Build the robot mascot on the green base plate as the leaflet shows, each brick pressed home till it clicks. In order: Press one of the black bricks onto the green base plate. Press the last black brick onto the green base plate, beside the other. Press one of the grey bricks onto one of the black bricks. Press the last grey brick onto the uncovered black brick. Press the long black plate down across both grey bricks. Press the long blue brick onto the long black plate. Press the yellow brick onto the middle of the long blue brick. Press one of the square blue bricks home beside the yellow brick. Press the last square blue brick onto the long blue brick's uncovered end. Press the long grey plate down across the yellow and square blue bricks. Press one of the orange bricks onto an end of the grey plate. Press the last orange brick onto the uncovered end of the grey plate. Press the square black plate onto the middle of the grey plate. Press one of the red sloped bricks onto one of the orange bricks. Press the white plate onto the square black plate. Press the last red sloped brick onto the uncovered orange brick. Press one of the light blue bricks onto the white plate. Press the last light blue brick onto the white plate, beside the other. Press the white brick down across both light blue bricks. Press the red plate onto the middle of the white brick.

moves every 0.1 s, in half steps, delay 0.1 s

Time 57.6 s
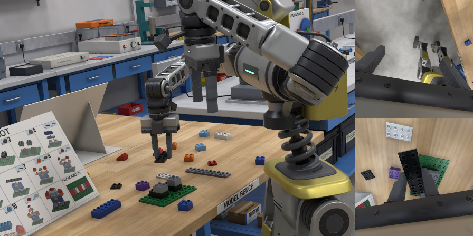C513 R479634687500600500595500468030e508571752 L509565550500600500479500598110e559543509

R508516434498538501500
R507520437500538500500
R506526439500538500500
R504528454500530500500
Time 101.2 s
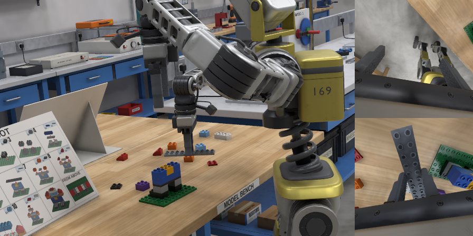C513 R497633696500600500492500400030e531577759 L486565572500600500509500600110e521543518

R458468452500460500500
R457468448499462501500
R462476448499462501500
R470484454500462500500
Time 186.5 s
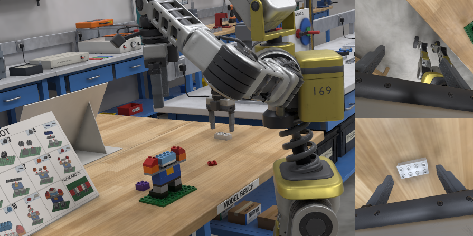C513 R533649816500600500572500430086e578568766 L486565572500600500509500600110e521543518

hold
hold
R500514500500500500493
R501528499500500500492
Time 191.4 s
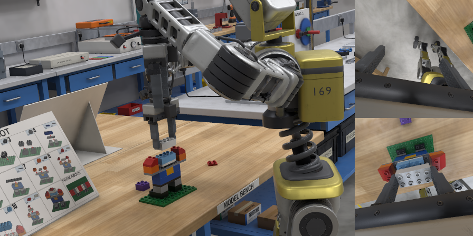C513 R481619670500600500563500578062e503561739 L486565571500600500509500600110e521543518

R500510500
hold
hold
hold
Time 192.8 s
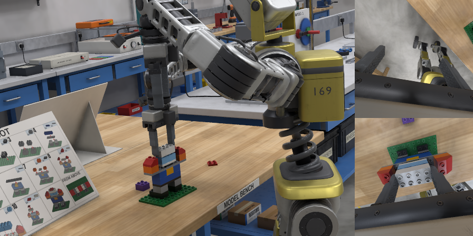C513 R480623670500600500563500578062e503563738 L486565572500600500509500600110e521543518

R500530500
hold
hold
R500512500
R500504500499500499514
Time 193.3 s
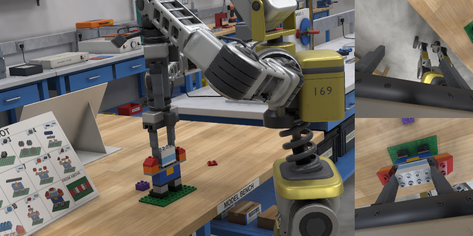C513 R480624670500600500563500578062e502564738 L487565572500600500509500600110e521543518

R500502500499500499512
R500494500
R500482500
R501470504500502500496
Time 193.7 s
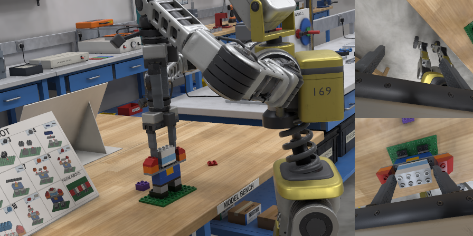C513 R480624670500600500563500578074e503564738 L486565571500600500509500600110e521544518

R508454517500506500500
R516444535500512500491
R529460563500520500500e549476553
R541484585500528500493e574488573
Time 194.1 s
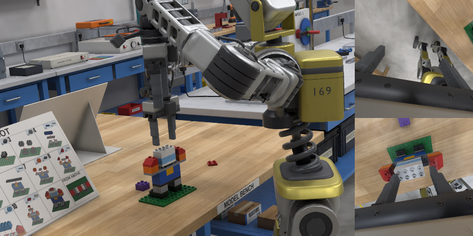C513 R482614675500600500568500574061e509558745 L486565571500600500509500600110e521543518

R545508595500532500500e588506577
R545522595500532500500e595516570
R544538591501530499500e598518561
R542546586501528499500
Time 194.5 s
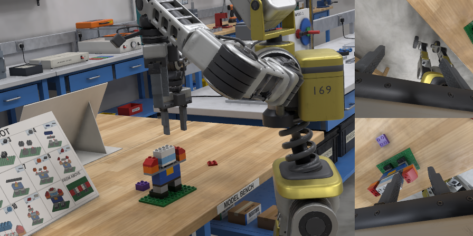C513 R492616695500600499583501556054e529561760 L486565572500600500509500600110e522543518

R541554582501526499500
R542558581500526500500
R543562578500524500500
R543562575500524500500
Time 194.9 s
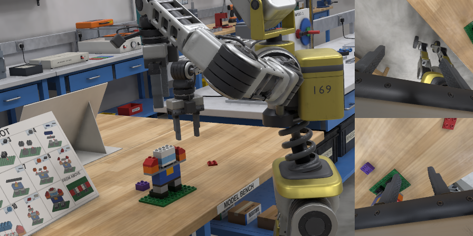C513 R500626710500600500591500541054e545563766 L486565572500600500509500600110e522543518

R547564574501524499500
R550564571501524499500
R549560567500524500500e577496497
R545554562501522501500e565496494
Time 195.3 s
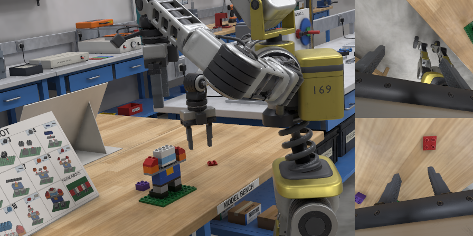C513 R511641728500600500598500522054e568563768 L486565572500600500509500600110e522543518

R535538547501518501500e545496496
R523524528500512500500e526494498
R509512513e510498499
Re501500501
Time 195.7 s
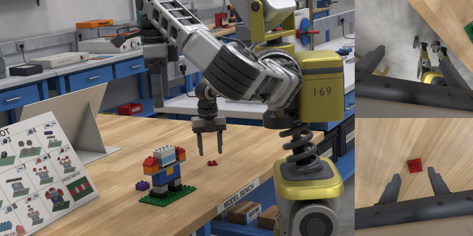C513 R517648736500600500599500511054e575562767 L486565572500600500509500600110e521544518

hold
hold
R500506500500502500494
R500516500500504500492
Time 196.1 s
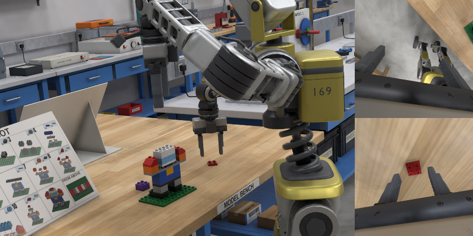C513 R518649737500600500599500511054e575562767 L486565572500600500509500600110e521544518

R501528501
R501534501
R500530500
R500522500
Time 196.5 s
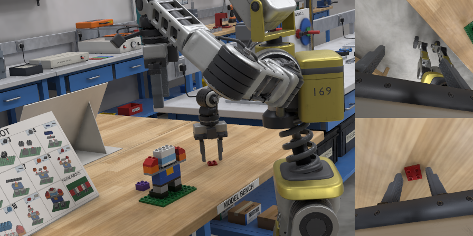C513 R518655737500600500600500509046e572563767 L486565572500600500509500600110e521544518

R500512497
hold
hold
R501498501500500500460
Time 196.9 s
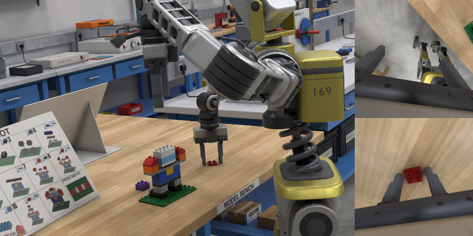C513 R518657736500600500600500509046e570564768 L486565572500600500509500600110e521544518

R501500501500500500460
R500500500500500500468
hold
hold
hold
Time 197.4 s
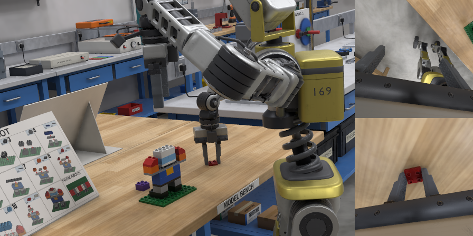C513 R518657737500600500600500509030e570564768 L486565572500600500509500600110e521544518

R499498501
R499486501
R499468499
R492446488500506500500
R481430477500512500500
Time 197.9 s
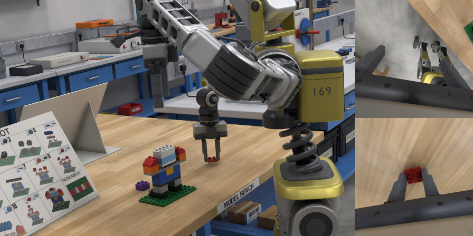C513 R517650736500600500600500507030e573563767 L486565572500600500509500600110e521544518

R465428456500520500500
R450434437500528500500
R443440427501532499500
R443444424499532499500e398506499
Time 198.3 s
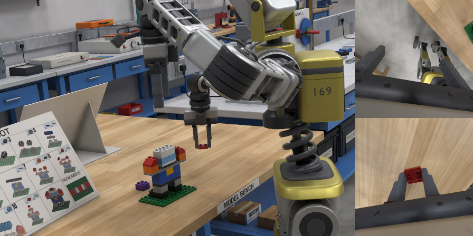C513 R509637726500600500600500492030e567564768 L486565572500600500509500600110e521544518

R445446420499530499500e393498491
R449444419500530500500e392488483
R453446415500528500500e393488474
R456446412499526501500e396488465
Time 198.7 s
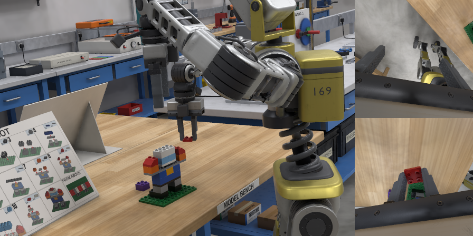C513 R498625709500600500595500470030e545564766 L486565572500600500509500600110e521543518

R459450409499524501500e398486455
R461454408500524500500e399476444
R459464404500524500500
R458476402500526500500
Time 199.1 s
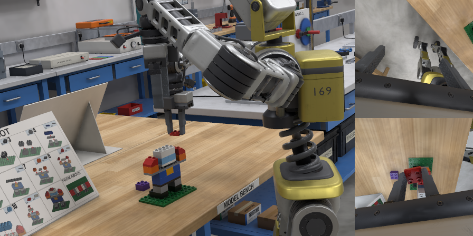C513 R488615687500600500587500451030e517559753 L486566571500600500509500600110e521544518

R459492407499526501500
R465510418499524501500
R478522447499516501500
R491528478
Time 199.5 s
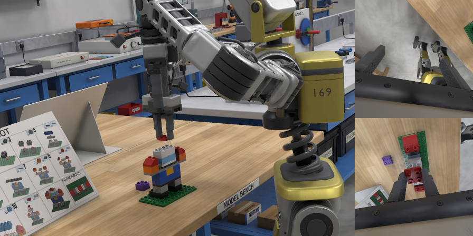C513 R481615671500600500579500438030e505558741 L486565571500600500509500600110e521544518

R497520497
R501510501
hold
R500502500
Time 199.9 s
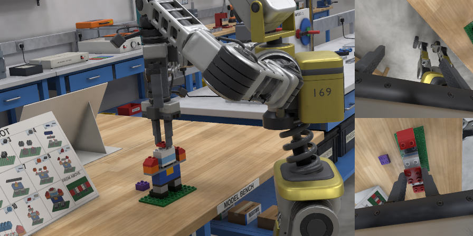C513 R481618670500600500578500437030e503560738 L486565571500600500509500600110e521544518

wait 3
R499502499
R499504499
R500506500
R500506500
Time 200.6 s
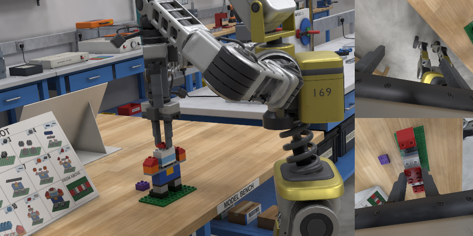C513 R480619670500600500578500437030e503561738 L486565572500600500509500600110e521544518

R500508500
R500514500
R500520500
R500520500
